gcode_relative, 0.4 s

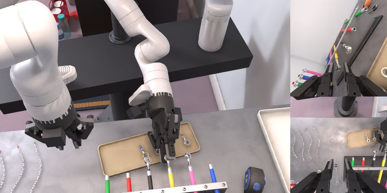R 505 -199 1016, -1 0 -100, 12 99 0, 27. L 527 19 897, 98 -12 -14, -18 -43 -88, 25. Camera 836 -104 1609, -56 13 -82, 23 97 -1

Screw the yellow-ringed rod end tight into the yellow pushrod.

T2 G91 G1 X-0.1 Y-0.1 Z-0.1 A-29.6 B4.7 C3.7 S24.9
